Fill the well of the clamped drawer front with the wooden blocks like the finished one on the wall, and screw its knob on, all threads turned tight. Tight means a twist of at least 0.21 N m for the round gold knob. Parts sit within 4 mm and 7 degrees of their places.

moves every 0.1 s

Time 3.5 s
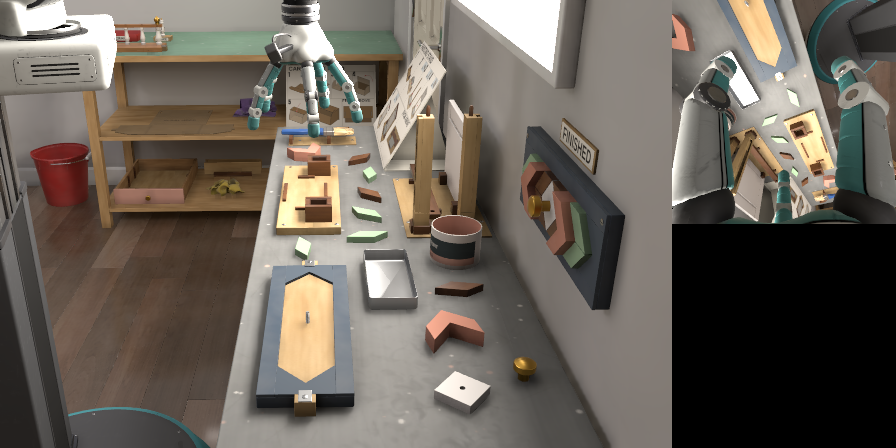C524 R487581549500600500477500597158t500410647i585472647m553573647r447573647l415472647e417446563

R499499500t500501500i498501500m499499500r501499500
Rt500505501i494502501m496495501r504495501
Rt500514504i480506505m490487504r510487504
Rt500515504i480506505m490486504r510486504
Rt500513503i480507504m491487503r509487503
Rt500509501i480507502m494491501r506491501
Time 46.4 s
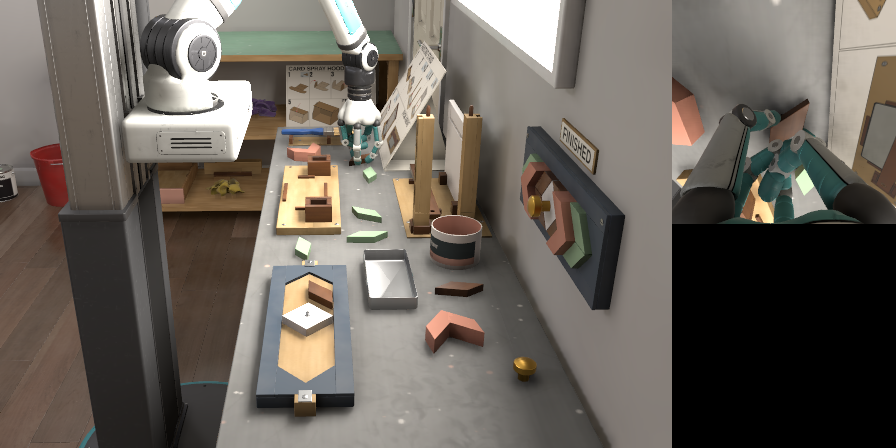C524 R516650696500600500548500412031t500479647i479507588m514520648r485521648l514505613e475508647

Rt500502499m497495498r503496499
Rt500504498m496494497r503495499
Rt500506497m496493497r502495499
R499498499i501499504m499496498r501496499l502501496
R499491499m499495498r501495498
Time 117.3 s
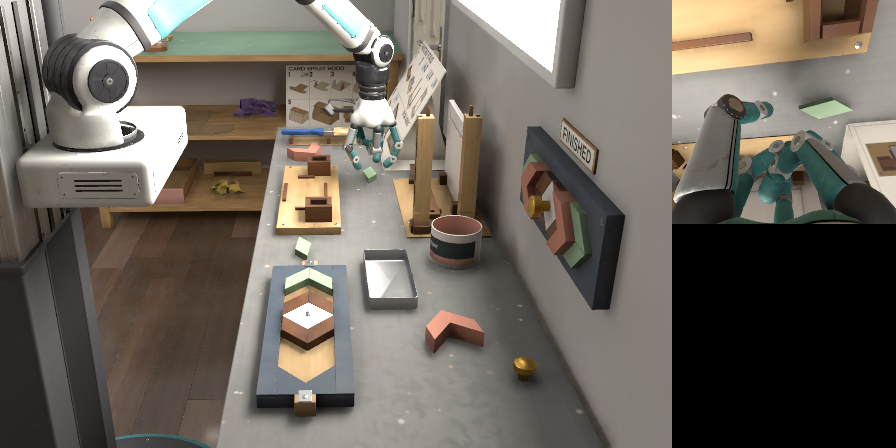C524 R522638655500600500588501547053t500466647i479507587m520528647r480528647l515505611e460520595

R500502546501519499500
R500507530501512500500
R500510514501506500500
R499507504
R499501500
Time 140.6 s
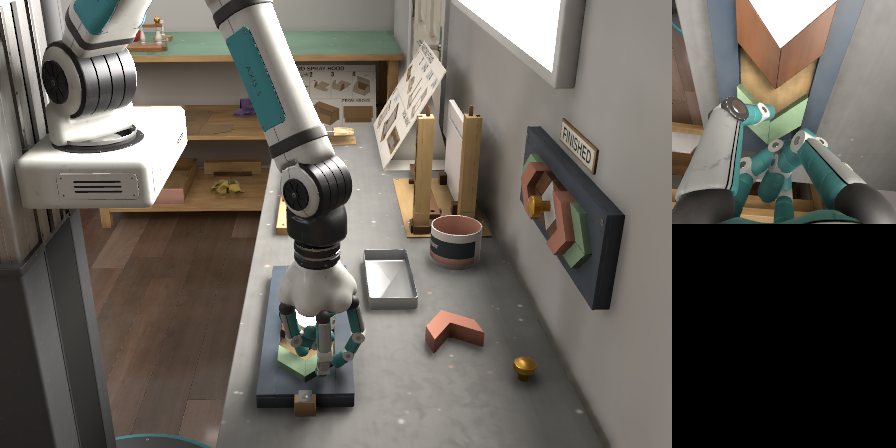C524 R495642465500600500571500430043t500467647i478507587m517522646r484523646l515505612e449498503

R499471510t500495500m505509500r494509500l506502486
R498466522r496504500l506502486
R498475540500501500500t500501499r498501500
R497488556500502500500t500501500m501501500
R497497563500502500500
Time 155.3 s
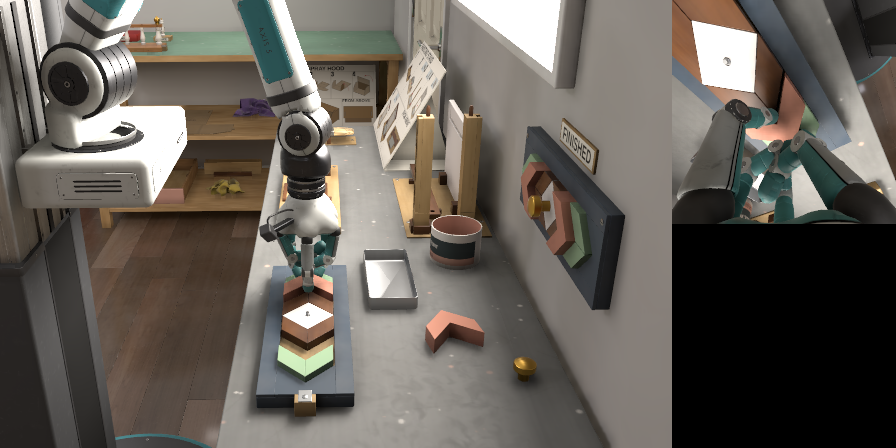C524 R489642520500600500498500600035t500475645i479507587m514521647r485521647l514505613e448487530

Rt500496500
Rt500496501m501501500r499501500
Rt500495501m502501500r498501500
hold
Rm502502500r498502500
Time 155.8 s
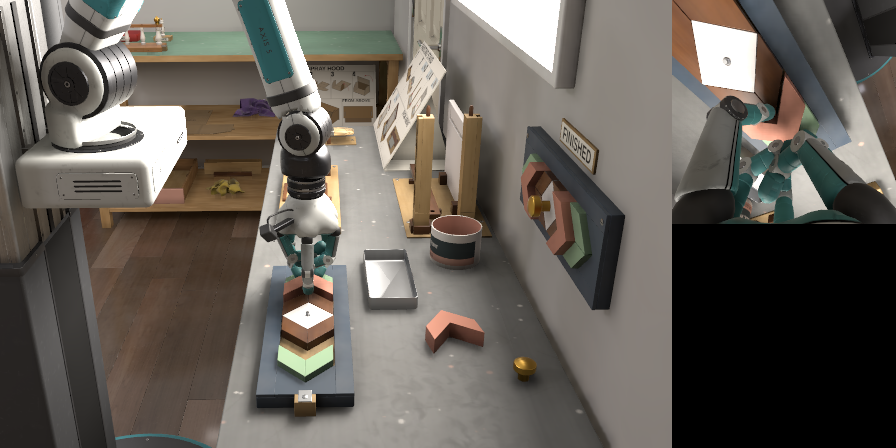C524 R489642520500600500498500600043t500468646i479507587m516523647r483523647l514505613e448487530

Rm501503500r499502500
Rm501503500r499503500
Rm502503501r498503501
R499498500i501499506l506502486
R499492500m502503501r498503501
R500486499t500499500m502502500l506502486
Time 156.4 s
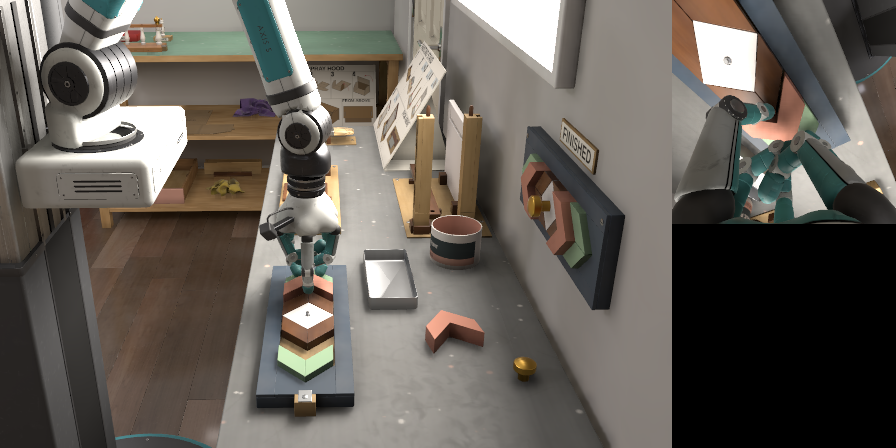C524 R490641520500600500498500600048t500468646i478507587m518527648r481526648l515505611e447487531

R503484498t500498500i502499506r499501499l506502486
R509485495500499500500r499501499
R521491490500497500500m501500499
R534496484500496500500
R544499480500496500500
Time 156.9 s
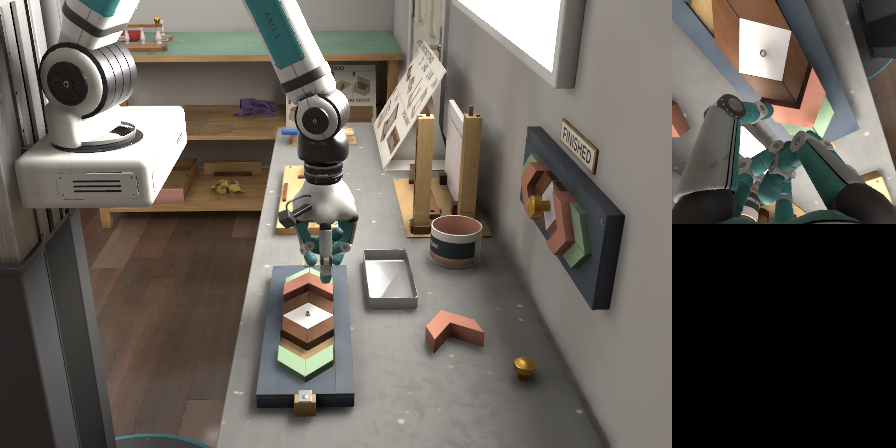C524 R496635517500600500495500600052t500466646i479507586m520528647r480528647l515505610e447486530

R550500478500495500500t500499500
R552500477500494500500
R552499477500494500500
R551499477500495499500
R550499477500495499500
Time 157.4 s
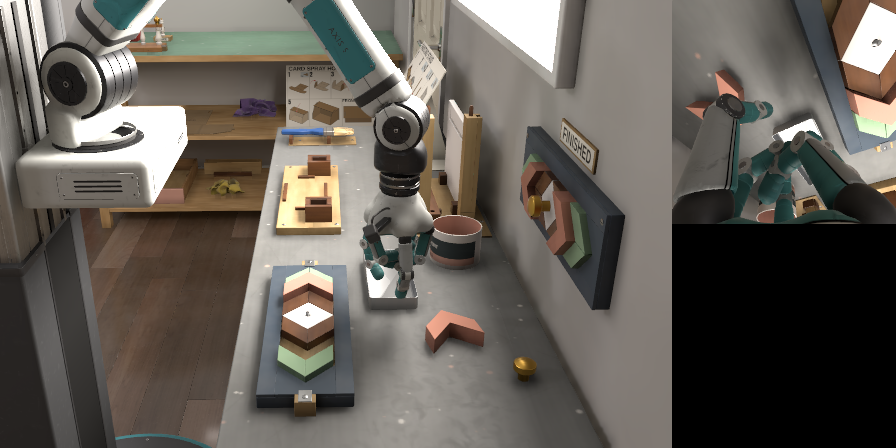C524 R527636504499600500484499599053t500465646i479507586m520528647r480528647l515505610e461498524

R544501479500495499500
R537503483499496499500
R523507490499497499500
R511509496
R503506499
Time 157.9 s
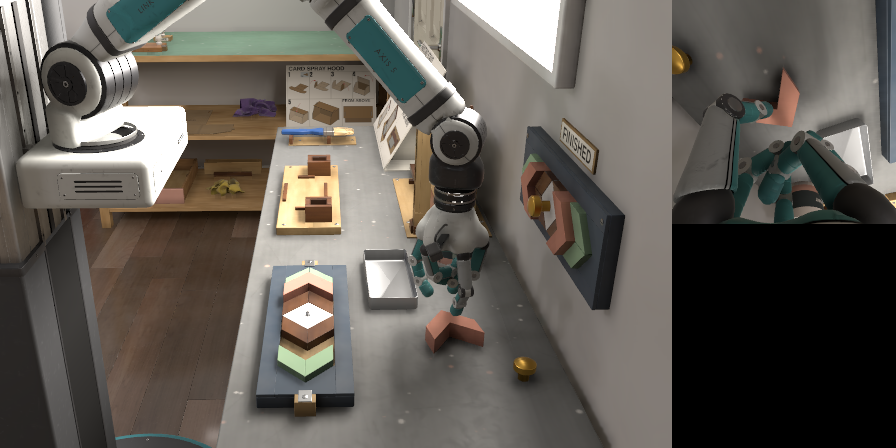C524 R544639497500600500477500597053t500465646i479507586m520528647r480528647l515505610e470509520

R500502499
hold
hold
hold
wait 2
R499504500l504501494
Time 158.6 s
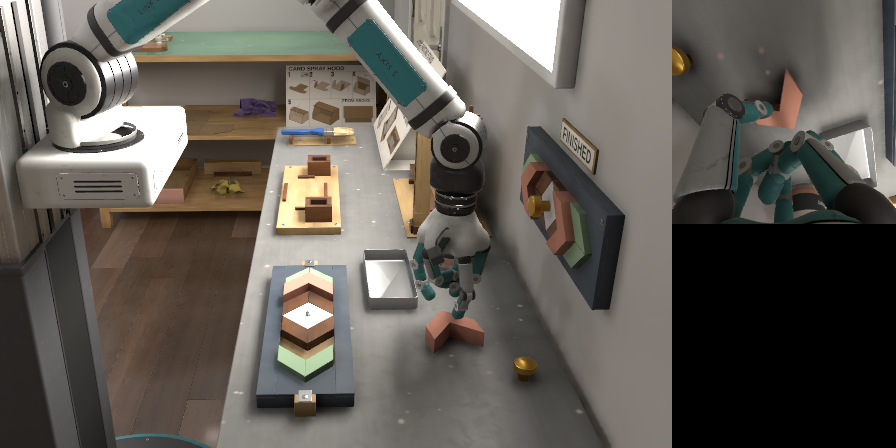C524 R544639496500600500478500597053t500465646i479507586m520528647r480528647l515505610e471509520

R498509500
R499513500
R499513500l504501494
R499512500
R499509500
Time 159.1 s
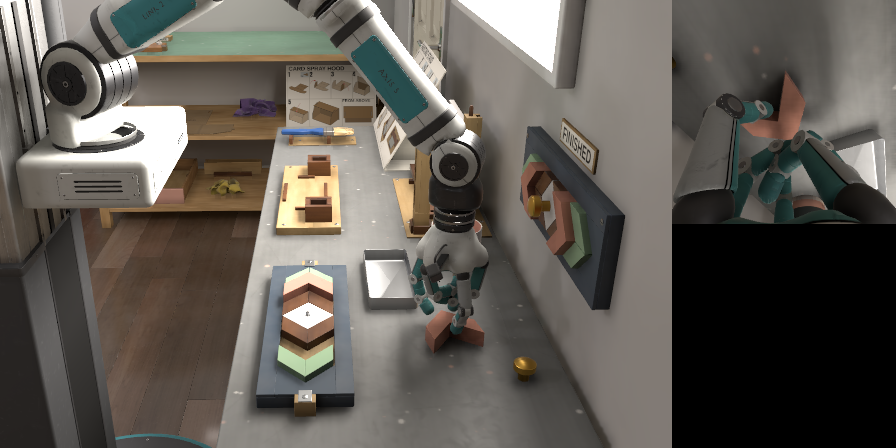C524 R544646496500600500478500597053t500465646i479507587m520528647r480528647l515505612e473513519

hold
hold
R499499500
hold
Rt500503503m498497501r502497501
Rt500503503
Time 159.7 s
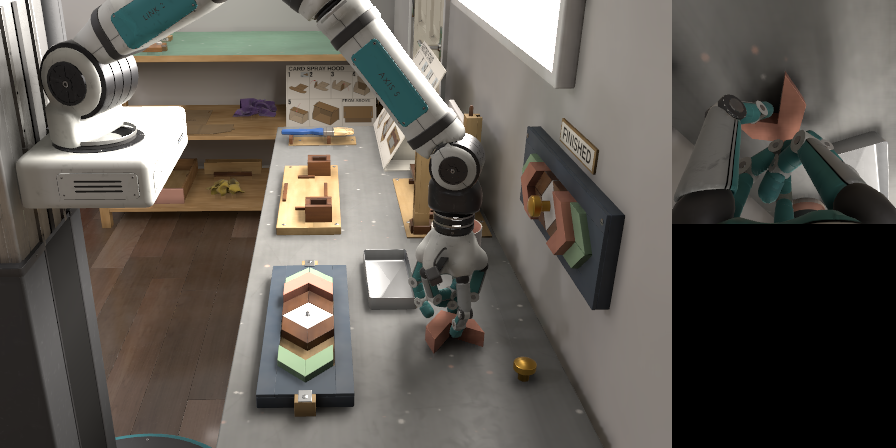C524 R544647496500600500478500597051t500466648i479507587m519527647r481527647l515505612e474514519

Rt500505502
Rt500509499m498497501r502497501
Rt500509498m498497501r502496500
Rm497496500r503496500
Rm497495499r503495499
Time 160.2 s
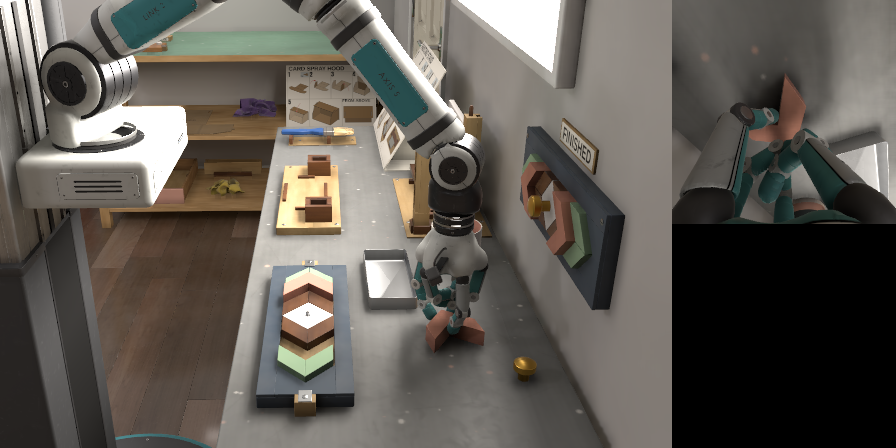C524 R544647496500600500478500597036t500477647i479507587m516522648r484522648l515505612e474514519

Rm497495498r503495498
hold
Rt500502499m496495498r503496499
Rt500504498m495495498r504496499
Rt500505497r505496498
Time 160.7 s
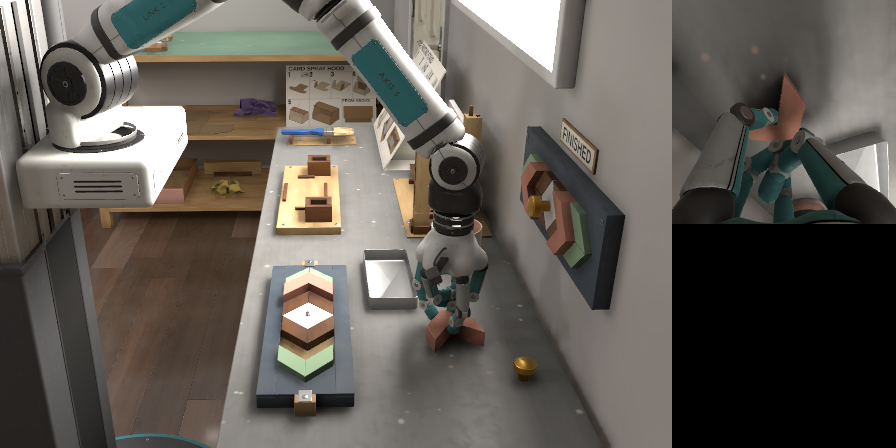C524 R544647496500600500478500597031t500477647i479507587m514519647r486519648l515505612e474514519

Rm494495497r506496497
R499498500t500505498i501499504m496498498r505499498l502501496
R499490500t500506497
R499482500500501500500t500506498
R495475498500508500500r503497498l502501496
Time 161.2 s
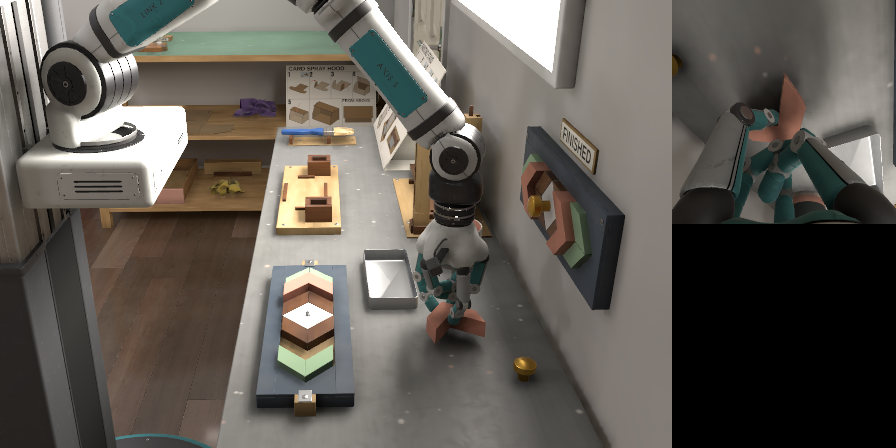C524 R544642496500600500479500598032t500478646i479507587m515520647r486520647l515505613e472511519

R490473496500516500500t500506498
R485480494500525500500
R481490492501532500500
R480497491501534500500
R481498492500534500500
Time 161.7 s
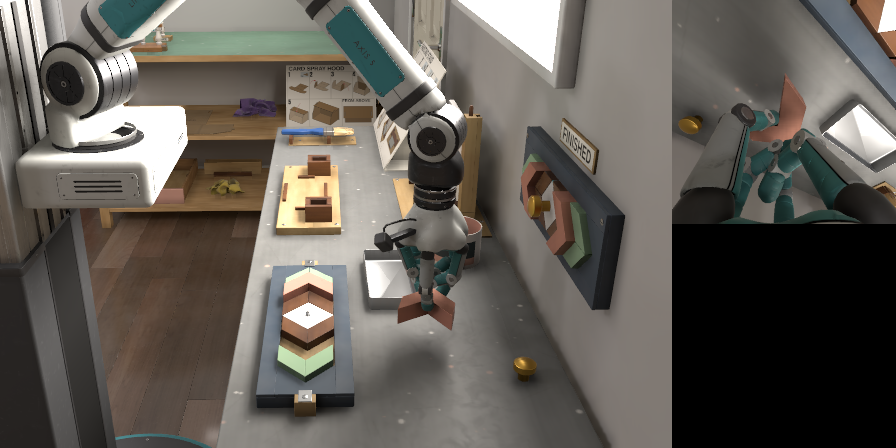C524 R536636493501600500526499597032t500478647i479507587m514521647r486520647l515505613e465504519

R480499492500534501500
R480499492500534501500
R480499492500534500500
R481498492500535500500
R480499492500535500500
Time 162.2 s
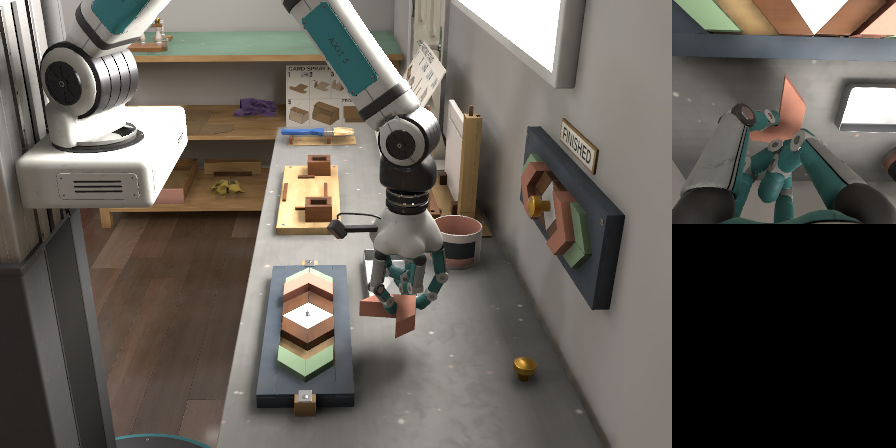C524 R525636488500600500583500556032t500478647i479507587m514521648r486520647l515505613e460500517

R480500492500534500500
R480499492500534500500
R480499492500534501500
R480499492500534501500
R480499492500535500500
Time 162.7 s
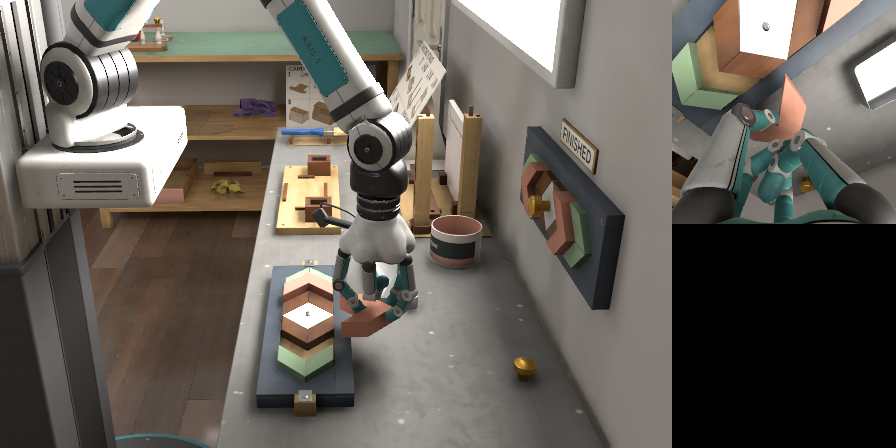C524 R514636484500600500600500495032t500478647i479507587m514521648r486520647l515505613e455496515

R481499492500535500500
R480499492500534500500
R480499492500534500500
R480499492500534500500
R480499493500534500500
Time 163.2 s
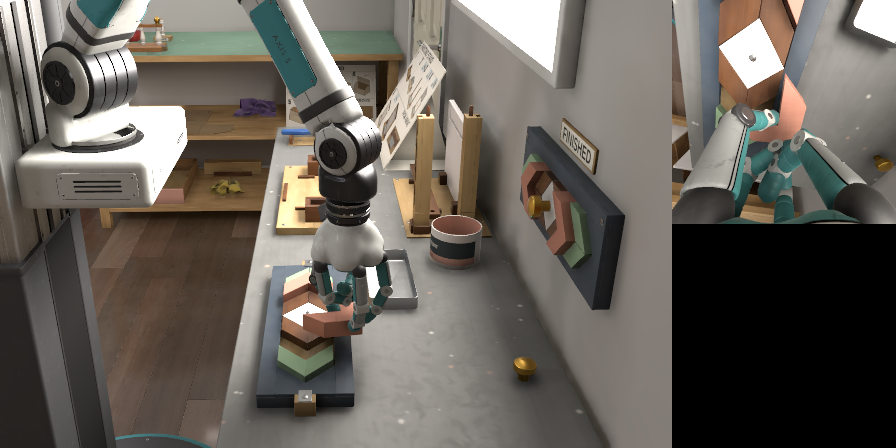C524 R504636480500600500577500436032t500478647i479507587m514521648r486520647l515505613e450493513

R481499492500535500500
R480499492500535501500
R480499492500534501500
R480500493500534500500
R481501493499533500500
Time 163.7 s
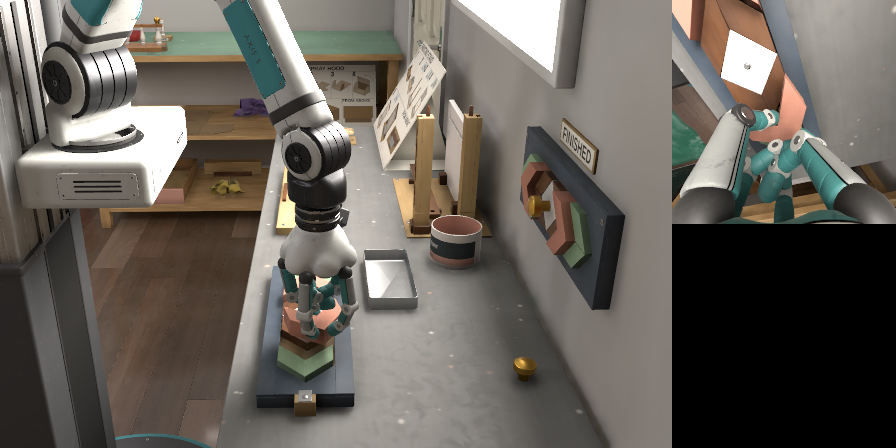C524 R494636475500600500523500403032t500478647i479507587m514521648r486520647l515505613e446491511

R485505494499526500500
R490508496500517500500
R495506498500508500500
R498502500500503500500
hold
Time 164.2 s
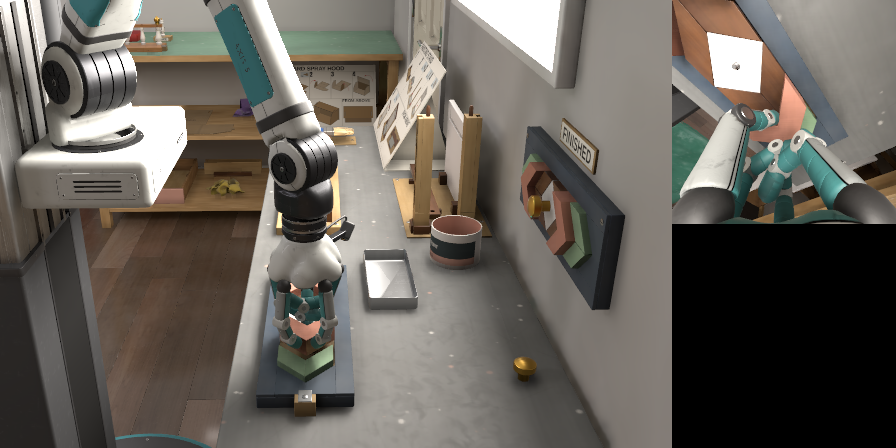C524 R490639474500600500500500400032t500478647i479507587m514521648r486520647l515505613e445492509

hold
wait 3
R499499499504499500500
R499500499508499500500
R499501498508499500500
R500501497507499499500
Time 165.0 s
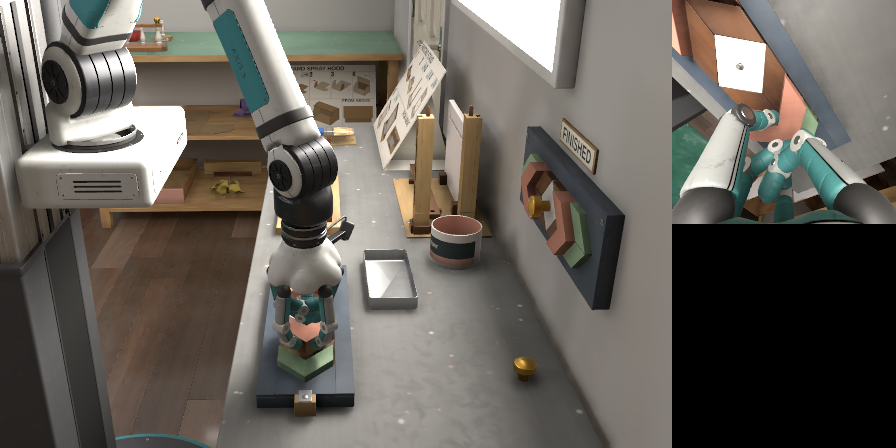C524 R490639474500600508502508400032t500478647i479507587m514521648r486520647l515505613e445493506

R499501494
R499500492501500500500
R499501496498500500500
R499502500496500500500
R499502503493500498500
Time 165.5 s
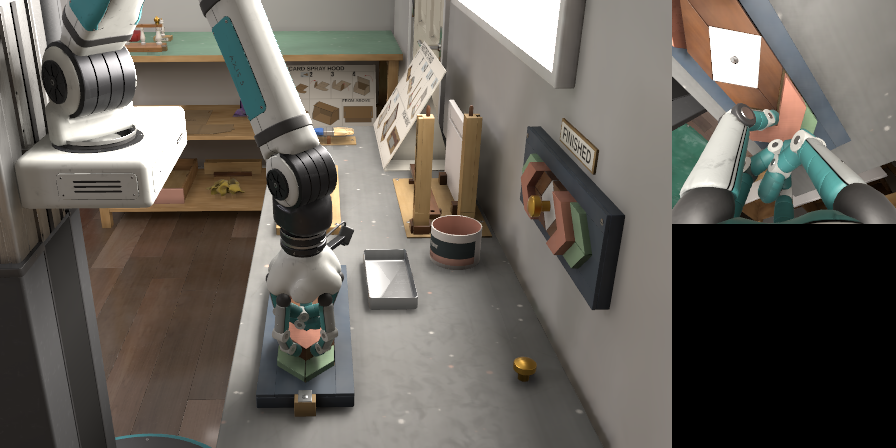C524 R490640471500600509502509400031t500478647i479507587m514520647r486520647l515505613e446495504

R499502504492500496500
R499502504494500496500
R498503503496501497500
hold
R498500501
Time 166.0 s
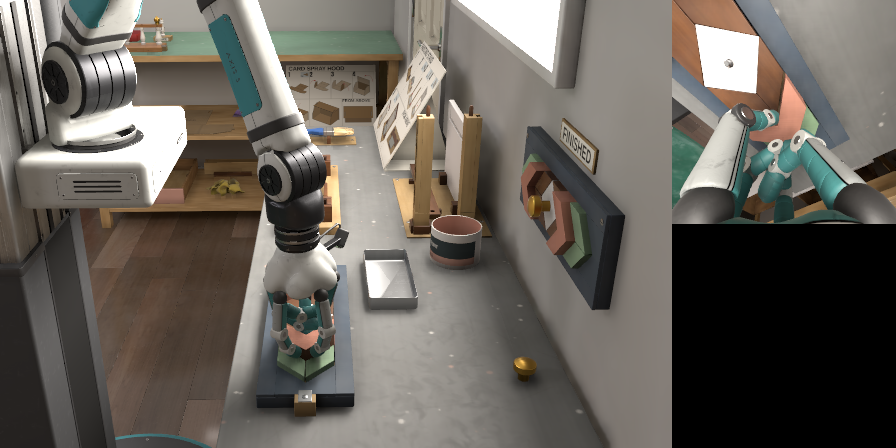C524 R490642473505600500501500400032t500478647i479507587m514521647r486520647l515505613e445493507

R499500501500499503500
R500501500500499505500
R501501500500500504500
R500500499
R499500500r503498499
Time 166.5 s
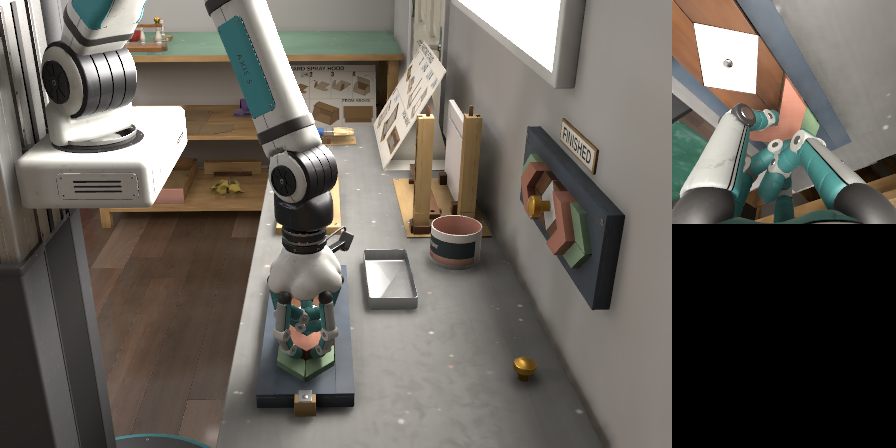C524 R490642473500600500502500400031t500478647i479507587m514520647r486520647l515505613e447494507

Rm497498499
hold
hold
Rt500497499m501502500r499502500
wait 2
Rt500497500m501501500r499501500
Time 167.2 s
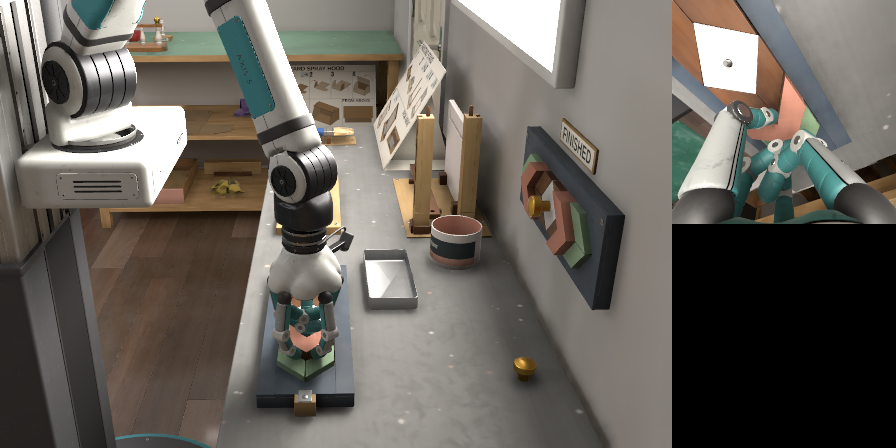C524 R490642473500600500502500400035t500476646i479507587m515521647r485521647l515505613e447494507

Rt500497500m502501500r499501500
Rt500496500
Rt500495501r498501500
Rm501502500
Rt500497501r498502500
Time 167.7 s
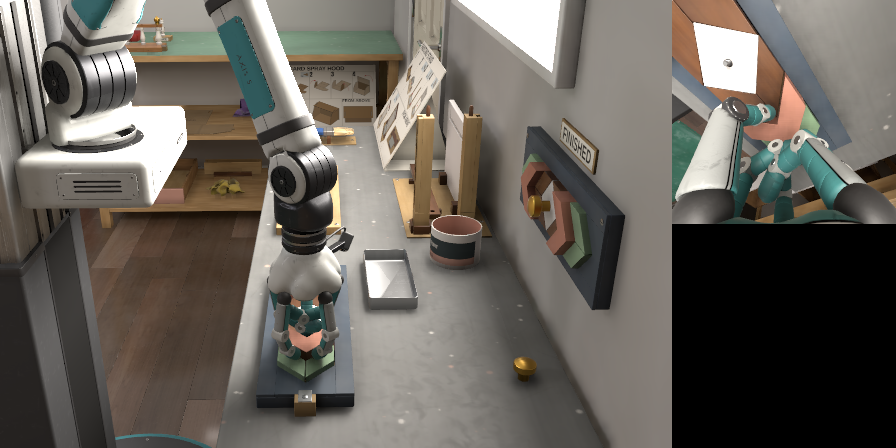C524 R490643473500600500502500400041t500469647i479507587m516522647r484522647l515505613e447494507

Rm500503500r499502500
Rt500498500m501503501r499503501
Rt500497500r499503501
R499498500t500497500i501500506m502502501l506502486
R499493500t500499500m504503501r498504501
R499485500t500501500m503502500r498502500l506502486
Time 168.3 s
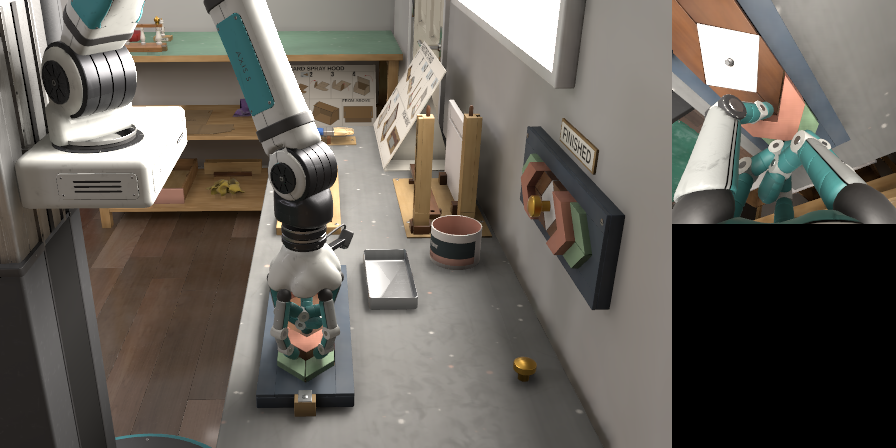C524 R490641473500600500502500400049t500466647i479507587m519526648r482526648l515505611e446493507

R499474500m501501499l506502486
R499468500m500500499r500500499
R499472500
R499481501
R500490501
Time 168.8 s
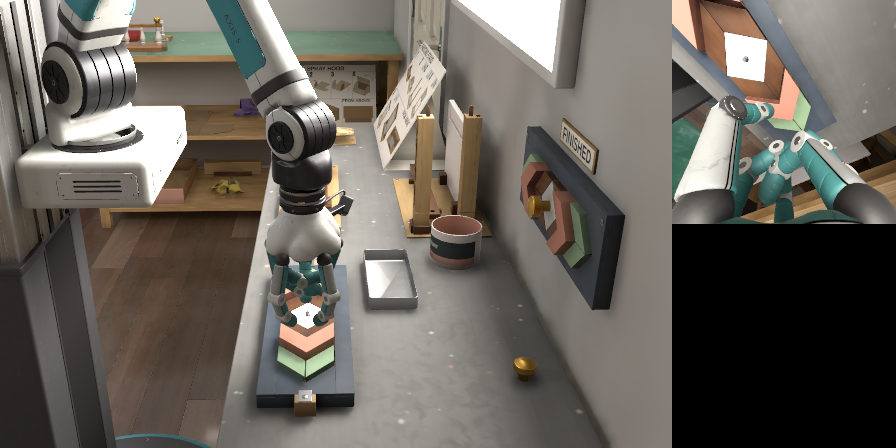C524 R490628473500600500502500400049t500467647i479507586m519526647r481526647l515505611e439487513

R500496500
hold
hold
Ri530490549r499500500l475491526
Rt500496500i552482559m503503500r497503500l454484535
Rt500493500i558481553m505506500r495506500l455485528
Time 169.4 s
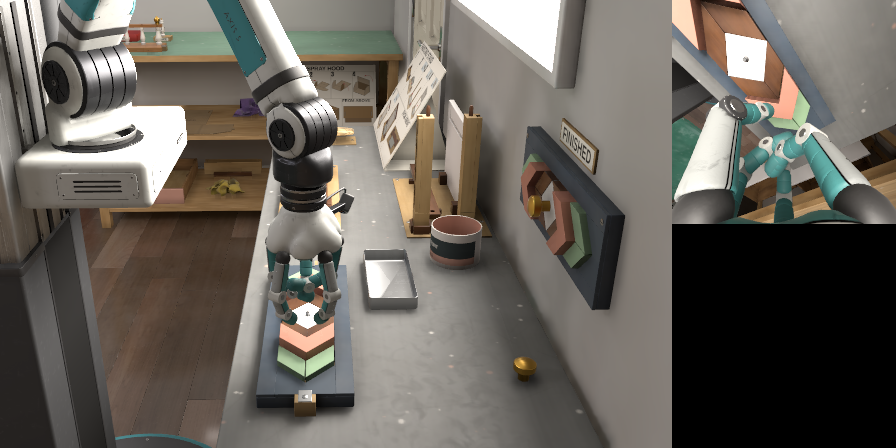C524 R490628473500600500502500400051t500467647i492503621m519527647r480527647l495497635e439487513

Rt500490500i547484526m506508500r494508500l465490512
Rt500489500i529490507m507509500r493509500l477494504
Rt500489500i518494502m507510500r493510500l482495502
Rt500489500i515495501m507510500r493510500l485495501
Rt500489500i513496500m507510500r493510500l487496500
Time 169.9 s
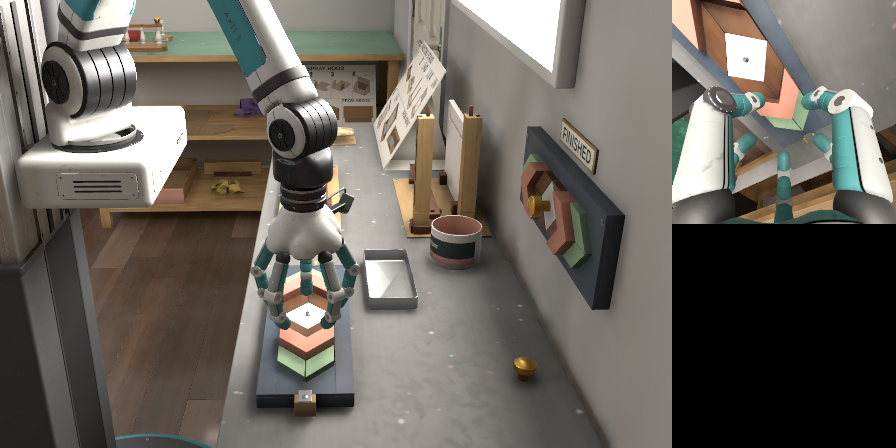C524 R490628473500600500502500400083t500450647i546485647m529540647r471540647l454485647e439487513

Rt500489500i512496500m507510500r493510500l488496500
R501500500500499500500t500504500i495502500m497497500r502497500l504501500
R507500500500496500500t500511500i489504500m493491500r507491500l511503500
R516501499500491500500t500512500
R528503499500484500500t500510500i491503500m494492500r506492500l510503500
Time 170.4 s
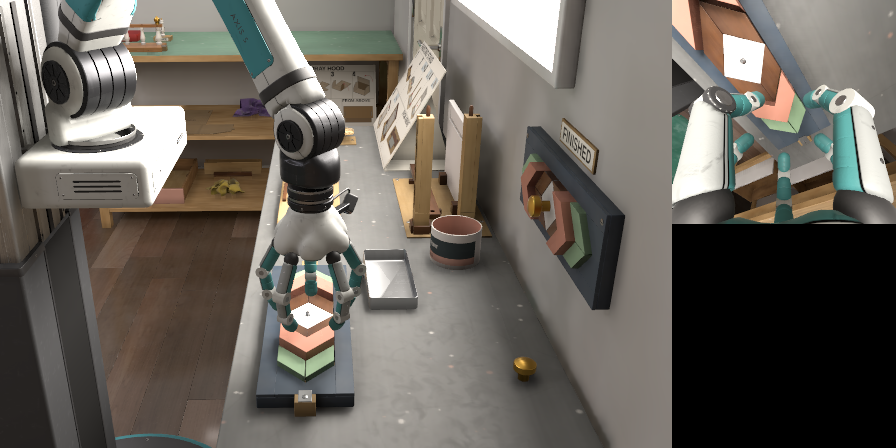C524 R494628472500600500509500400080t500453647i545486647m528539647r472539647l455485647e441488513

R540505498500478500500l505502500
R550506498500473500500t500506500i494502500m497495500r503495500l505502500
R556507497500470499500t500505500i495501500m497495500r503495500l505502500
R558507497500469499500t500505498i492502498m496494498r505494498l507502498
R558506498500468499500t500514495i481506493m488484493r512484493l519506493
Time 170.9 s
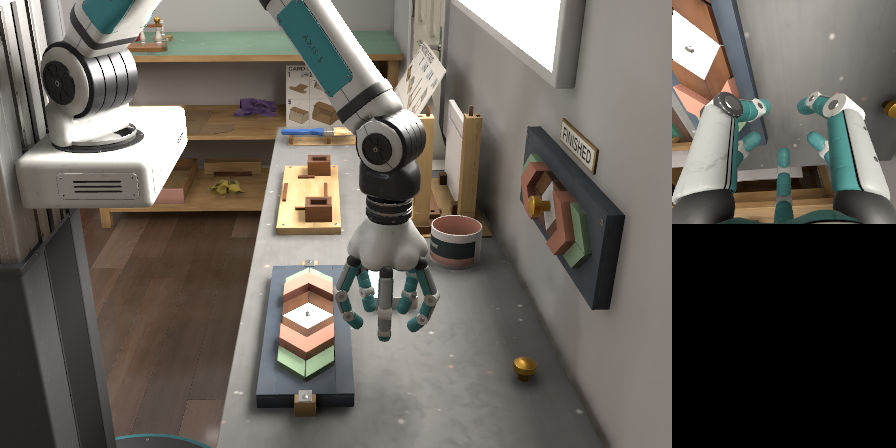C524 R521632471500600500556500417061t500462646i536488647m523531647r477531647l464488646e457500509

R557506498500468499500t500501499i498501499m498498499r502498499l502501499
R556506498500469499500t500497502i505499502m502503502r497503502l496499502
R550505498500473499500
R542504498500477499500
R532503498500482499500
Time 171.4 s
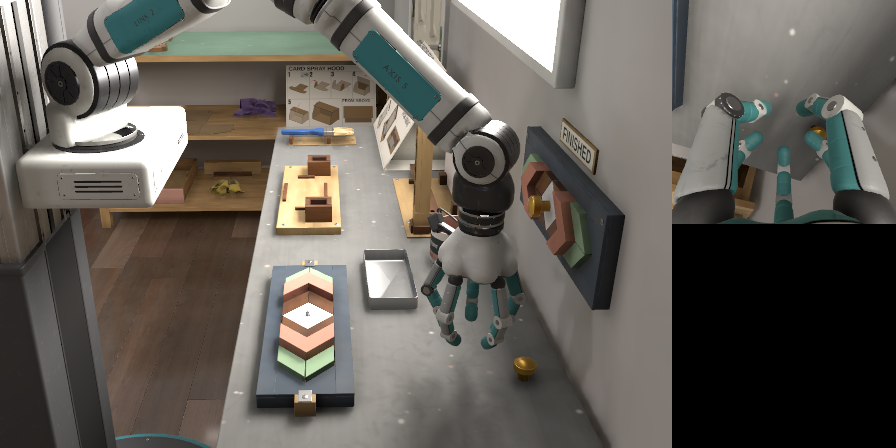C524 R547635470499600500589501454057t500463647i535489647m521529647r478529647l465489646e472518508

R522503499500487499500
R513507499499492499500
R507510500499496499500
R502507500
hold
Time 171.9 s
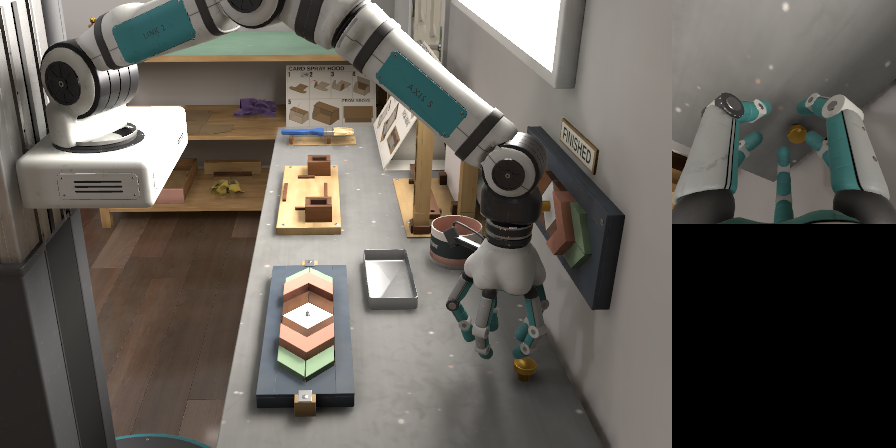C524 R557639469500600500596500471058t500463647i536489647m521530647r478530647l465489646e476526507

R499499500
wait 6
R499499501
hold
R499498501
hold
hold
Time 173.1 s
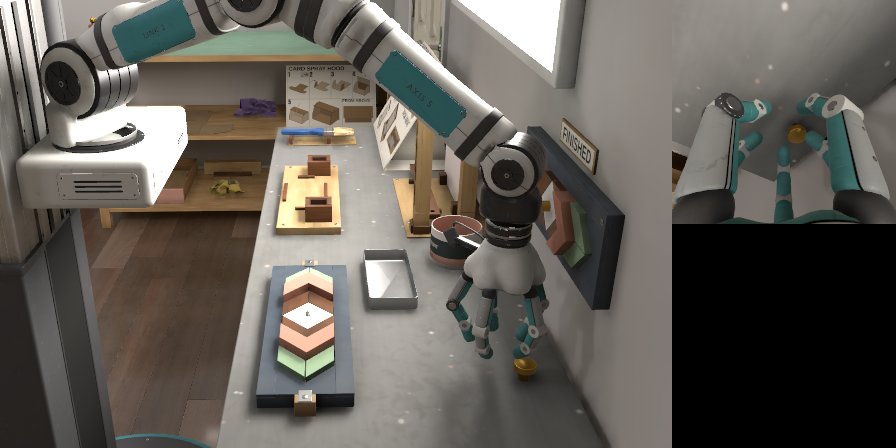C524 R557639469500600500596499470058t500463647i536489647m521530647r478530647l465489646e476526507

R499499500500498500500
R499499500500490500500
R499499501500482500500
R499499501500478500500
R499499501500478500500
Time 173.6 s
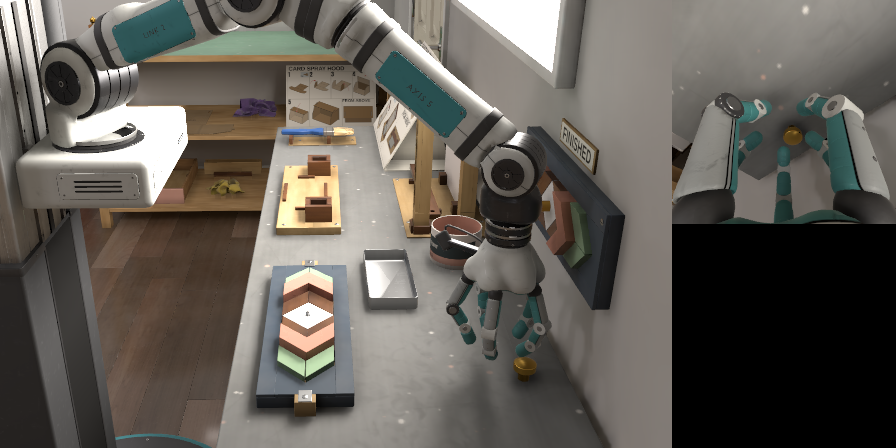C524 R557639470500600500600500493058t500463647i536489647m521530647r478530647l465489646e476526507

R499499501500486500500
hold
hold
hold
hold
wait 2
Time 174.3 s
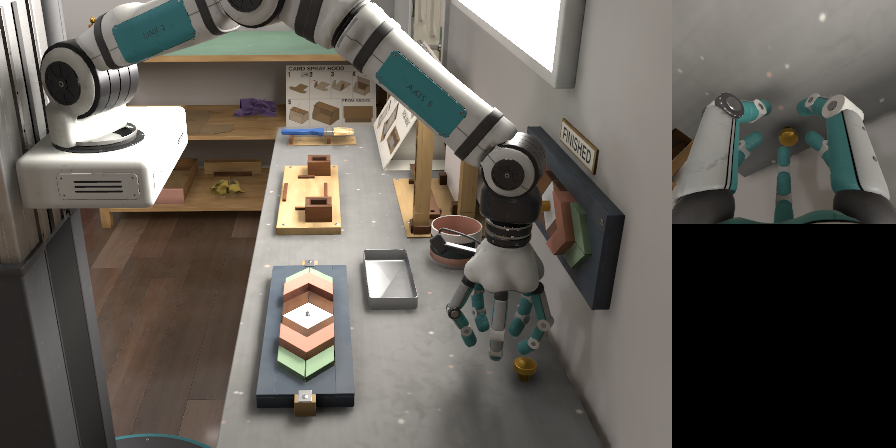C524 R557639470500600500600500505058t500463647i536489647m521530647r478530647l465489646e476526507

R499499500500490500500
R499499500500481500500
R499499500500477500500
R499499500500478500500
R499499500500487500500
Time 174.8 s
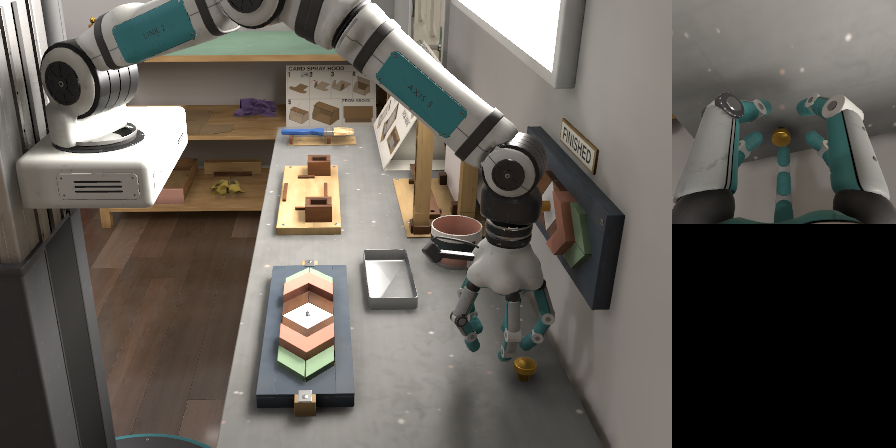C524 R557639470500600500593500538058t500463647i536489647m521530647r478530647l465489646e476526507

R499499501500496500500
hold
hold
R499499500
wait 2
R499499500500490500500
R499499500500480500500
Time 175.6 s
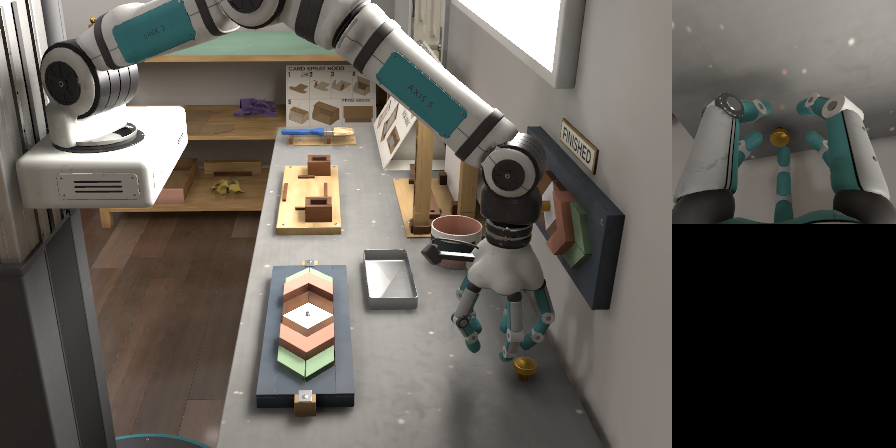C524 R557639470500600500590500544058t500463647i536489647m521530647r478530647l465489646e477526507

R499499500500477500500
R499499500500479500500
R499499500500487500500
hold
R499498501500499499500
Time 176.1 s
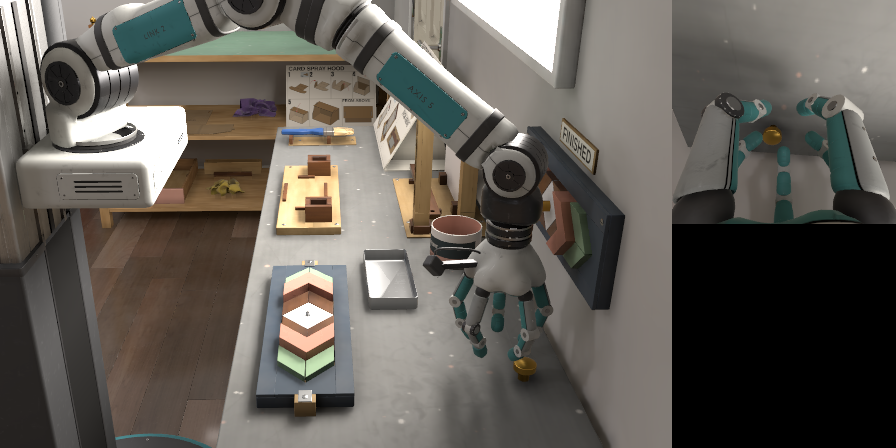C524 R557639470500600500574500568058t500463647i536489647m521530647r478530647l465489646e477526507

hold
R499499500
hold
hold
hold
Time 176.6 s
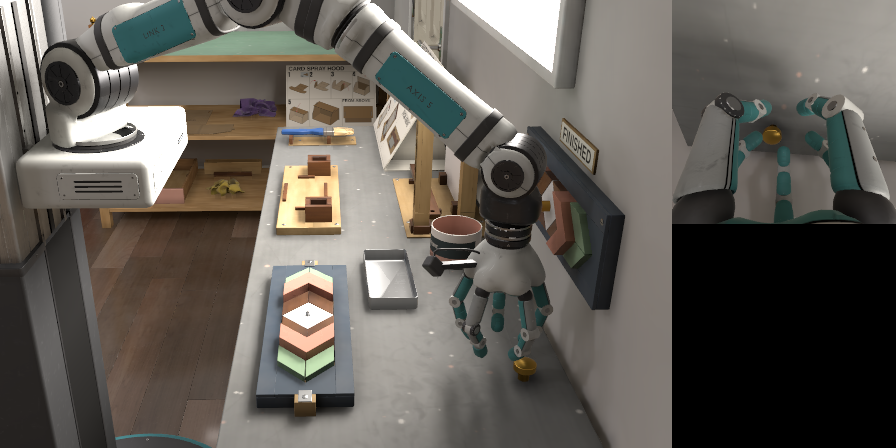C524 R557639470500600500573500568058t500463647i536489647m521530647r478530647l465489646e476526507

R501499496500490500500
R503499492500481500500
R503499491500477500500
R503498492500479500500
R501499495499487500500
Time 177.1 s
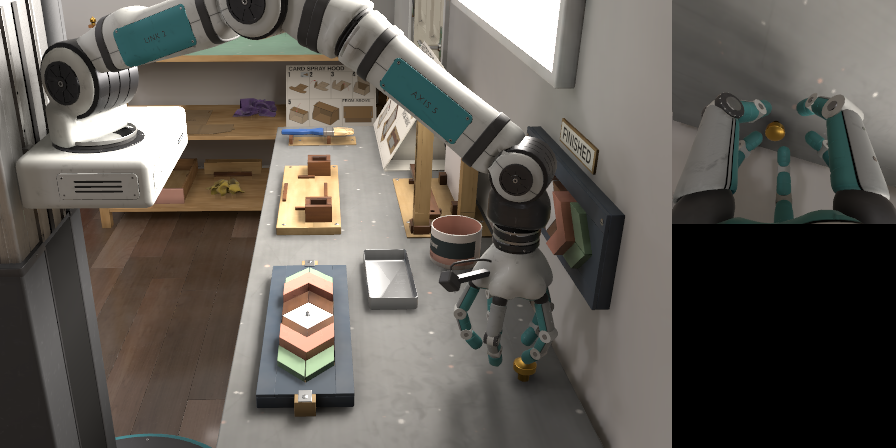C524 R559639466500600500547500588058t500463647i536489647m521530647r478530647l465489646e477529505

R500499498
hold
hold
hold
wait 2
R502498500502500496500t500504500i496501500m498497500r503497500l503501500
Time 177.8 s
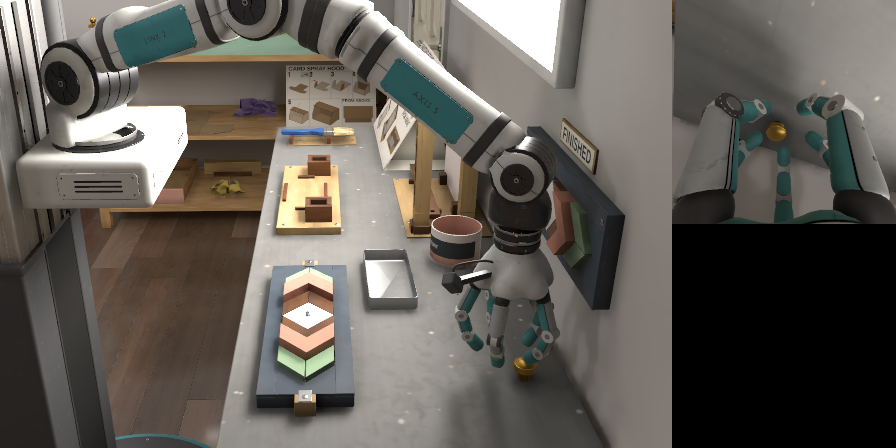C524 R559639466501600500546500589058t500463647i536489647m521530647r478530647l465489646e477529505

R506499500505500493500t500504499i494501499m497495499r504496499l504501499
R510499500507500489500t500514495i481506493m489484493r512484493l518506493
R512499500509501487500t500501500i499500500m499499500r501499500l501500500
R511499499508501488500t500504499i494502498m496495498r504495498l505502499
R508502499506501491500t500495502i508498503m505507503r495506503l493498503
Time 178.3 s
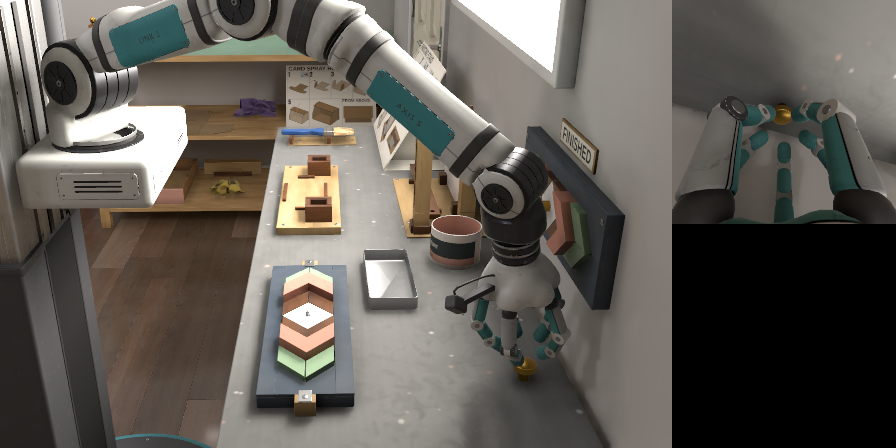C524 R565639466518598512545481587040t500470645i526491645m516522645r484522645l473491645e475529501

R504507500503501495500
R500511501501500498500
R499514501
R499514501
R499511500
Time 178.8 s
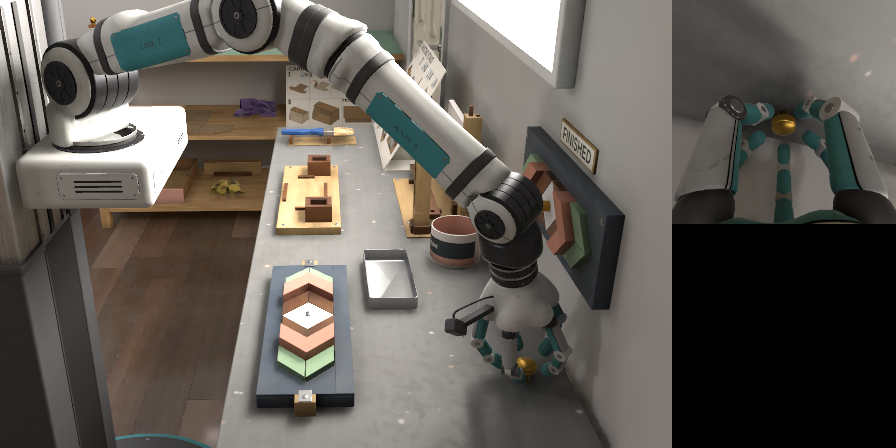C524 R566646466523596515544476586049t500468646i531490646m519527646r481526646l469490646e476533500

R499506500
R499503500
hold
hold
R499498501
Rt500501500i498500500m499499500r501499500l501500500
